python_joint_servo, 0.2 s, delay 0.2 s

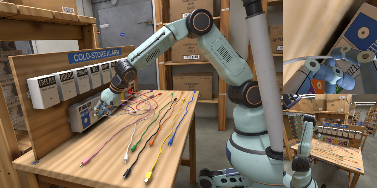R joints -28 17 95 -44 30 58, 590 228 68, 58 1 -81, 81 1 58, 18, tips 0 29 102, 10 5 142, -10 6 143. Torso joints 81. Base. Camera 103 909 371, 37 -89 -26, -93 -36 -8
arm.servo_j([-0.488, 0.298, 1.657, -0.761, 0.521, 1.013])
arm.gripper.move(0.018)
arm.move_thumb(0.000, 0.029, 0.102)
arm.move_index(0.010, 0.005, 0.142)
arm.move_middle(-0.010, 0.006, 0.143)
torso.move(0.081)
base.move(0.000, 0.000, 0.000)

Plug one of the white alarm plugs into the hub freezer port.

arm.gripper.move(0.001)
arm.move_thumb(0.000, 0.028, 0.103)
arm.move_index(0.005, 0.002, 0.139)
arm.move_middle(-0.005, 0.003, 0.140)
